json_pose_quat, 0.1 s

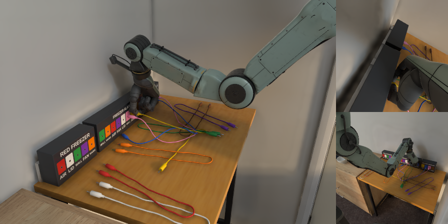R 697 16 43, 11 38 -92, -6 -92 -39, 0, tips 19 44 128, 25 66 131, 8 54 76, -13 51 67. Camera 131 798 494, 44 -80 -41, -87 -48 0
{"arm": {"position": [0.697, 0.016, 0.043], "rotation": [0.196, -0.979, 0.038, -0.050], "gripper": 0.000, "thumb": [0.019, 0.044, 0.128], "index": [0.025, 0.066, 0.131], "middle": [0.008, 0.054, 0.076], "ring": [-0.013, 0.051, 0.067]}}

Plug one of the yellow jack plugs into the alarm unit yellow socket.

{"arm": {"position": [0.705, 0.017, 0.044], "rotation": [0.196, -0.979, 0.036, -0.050], "thumb": [0.026, 0.067, 0.113], "index": [0.030, 0.043, 0.114]}}
